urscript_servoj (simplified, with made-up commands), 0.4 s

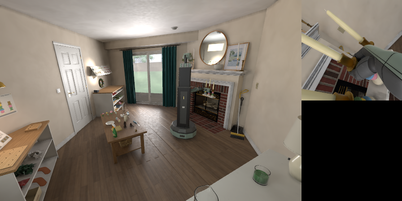R joints 85 -11 117 36 -34 62, 249 -516 262, 88 -47 -9, -48 -85 -22, 0, tips 18 52 146, 29 68 149, 8 66 147, -14 52 67. Torso joints 685. Base. Camera -2684 -108 853, 91 29 -29, 29 -95 -4
servoj([1.4813, -0.1898, 2.0474, 0.6280, -0.5998, 1.0827])
rq_move(255)
set_thumb([0.018, 0.052, 0.146])
set_index([0.029, 0.068, 0.149])
set_middle([0.008, 0.066, 0.147])
set_ring([-0.014, 0.052, 0.067])
set_torso([0.685])
set_base([0.000, 0.000, 0.0000])

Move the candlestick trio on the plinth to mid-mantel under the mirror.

servoj([1.4813, -0.1905, 2.0653, 0.6026, -0.6191, 1.0973])
set_thumb([0.021, 0.065, 0.141])
set_index([0.029, 0.061, 0.146])
set_middle([0.007, 0.060, 0.145])
set_base([0.024, 0.000, 0.0000])
